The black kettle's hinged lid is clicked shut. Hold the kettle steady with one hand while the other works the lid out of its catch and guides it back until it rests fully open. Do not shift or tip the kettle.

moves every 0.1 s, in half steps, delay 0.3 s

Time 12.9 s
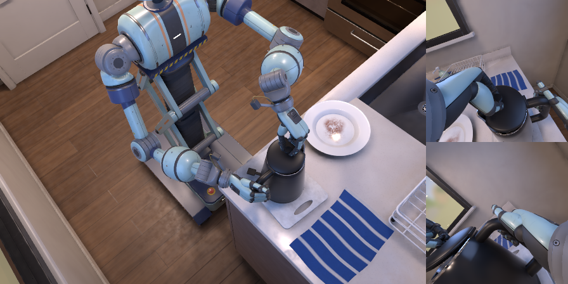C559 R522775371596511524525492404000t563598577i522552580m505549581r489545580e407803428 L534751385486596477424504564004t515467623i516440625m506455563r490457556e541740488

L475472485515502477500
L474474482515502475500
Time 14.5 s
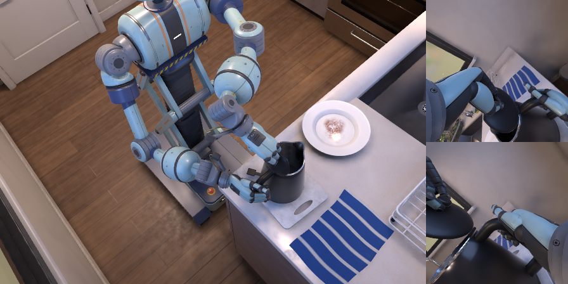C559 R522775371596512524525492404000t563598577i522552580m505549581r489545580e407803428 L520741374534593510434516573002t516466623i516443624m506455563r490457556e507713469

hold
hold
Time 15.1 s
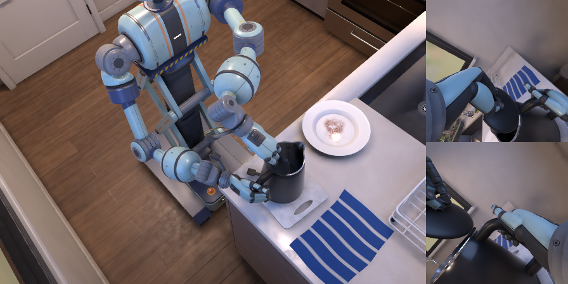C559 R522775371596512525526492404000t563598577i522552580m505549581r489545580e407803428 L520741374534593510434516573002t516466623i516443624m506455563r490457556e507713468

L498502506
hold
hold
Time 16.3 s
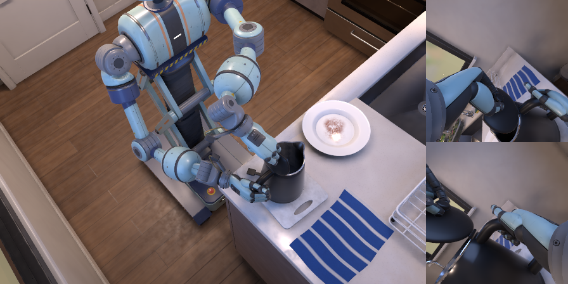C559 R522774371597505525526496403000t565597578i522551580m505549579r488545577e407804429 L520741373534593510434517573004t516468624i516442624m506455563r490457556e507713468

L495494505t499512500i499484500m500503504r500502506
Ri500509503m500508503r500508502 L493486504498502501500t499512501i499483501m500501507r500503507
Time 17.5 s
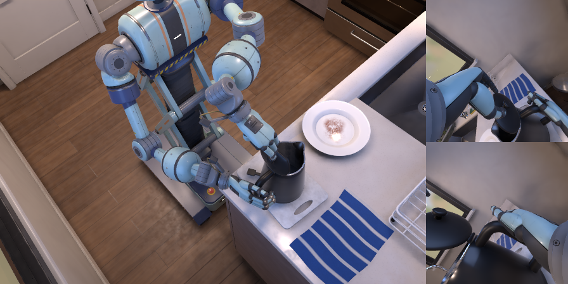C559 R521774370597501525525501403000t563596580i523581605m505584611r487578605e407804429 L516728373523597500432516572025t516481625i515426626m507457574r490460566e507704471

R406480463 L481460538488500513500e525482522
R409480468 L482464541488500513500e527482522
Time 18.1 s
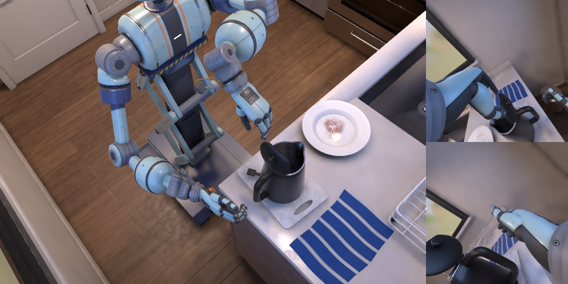C559 R497770358597501525525501403000t564595580i523581605m505584611r487578605e384800421 L509714382509599487430516570025t515481625i515426626m507457574r490460566e518692482

hold
hold
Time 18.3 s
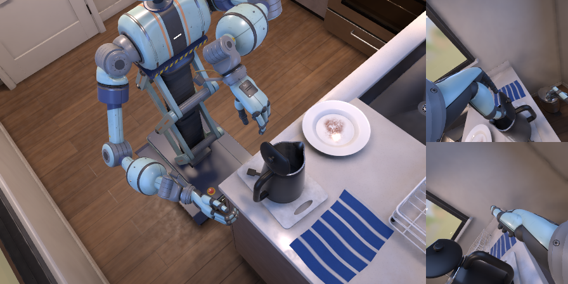C559 R492769357597501525525500403000t564595580i523581605m505584611r487578605e380798420 L508712385507599485430515570025t515481625i515426626m507457574r490460566e520691484

L496500505
hold
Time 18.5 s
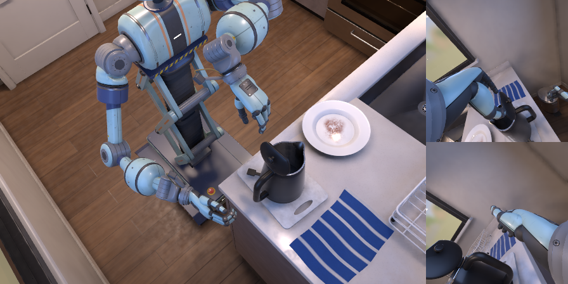C559 R491769356597501526526501403000t564595580i523581605m505584611r487578605e379798420 L508712385506599485430515570025t515481625i515426626m507457574r490460566e520691484

hold
R499498504
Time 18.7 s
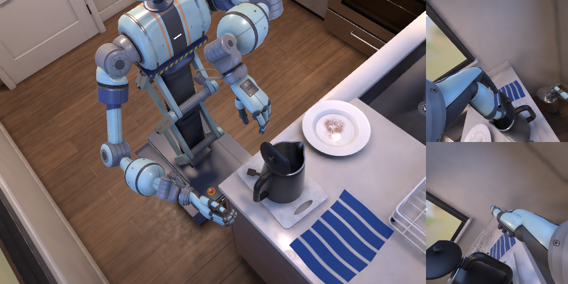C559 R491769356597501526526501403000t564595580i523581605m505584611r487578605e379798420 L509712385506599485430515570025t515481625i515426626m507457574r490460566e520691484

hold
hold
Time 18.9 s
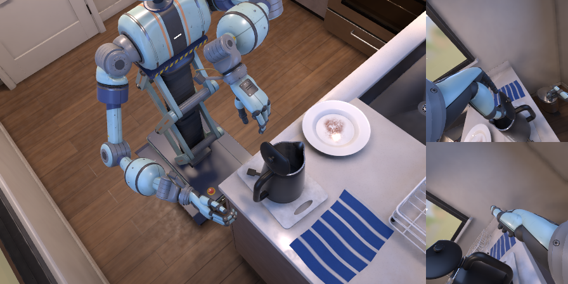C559 R491769357597501526526500403000t564595580i523581605m505584611r487578605e379798420 L508712385506599485430515570025t515481625i515426626m507457574r490460566e520691484

hold
hold
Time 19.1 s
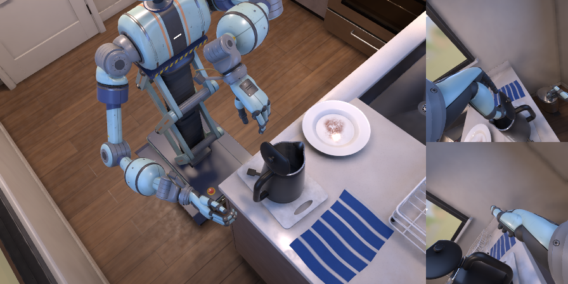C559 R491769356597501526526500403000t564595580i523581605m505584611r487578605e379798420 L508712385506599485430515570025t515481625i515426626m507457574r490460566e520691484

hold
hold
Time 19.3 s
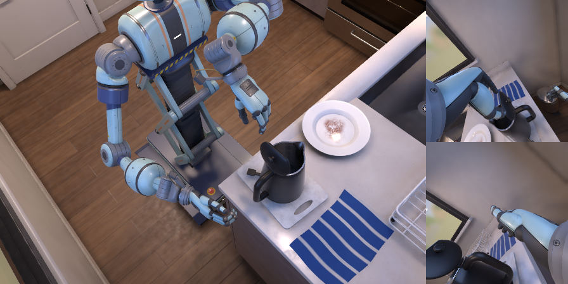C559 R491769357597501526526500403000t564595580i523581605m505584611r487578605e379798420 L509712385506599485430515570025t515481625i515426626m507457574r490460566e520691484

hold
hold
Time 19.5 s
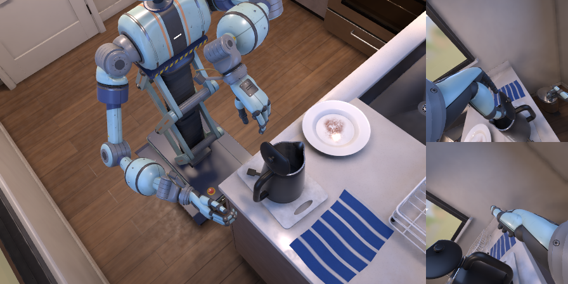C559 R491769357597501526526500403000t564595580i523581605m505584611r487578605e379798420 L508712385506599485430515570025t515481625i515426626m507457574r490460566e520691484

hold
hold
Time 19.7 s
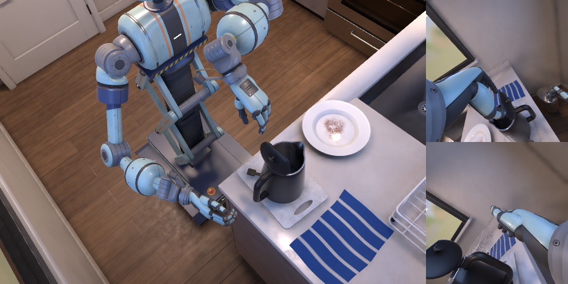C559 R491769357597501526526500403000t564595580i523581605m505584611r487578605e380798420 L508712385506599485430515570025t515481625i515426626m507457574r490460566e520691484

hold
hold
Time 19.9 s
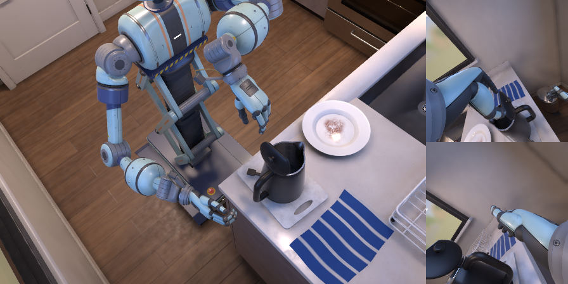C559 R491769357597501526526501403000t564595580i523581605m505584611r487578605e380798420 L509712385506599485430515570025t515481625i515426626m507457574r490460566e520691484

done
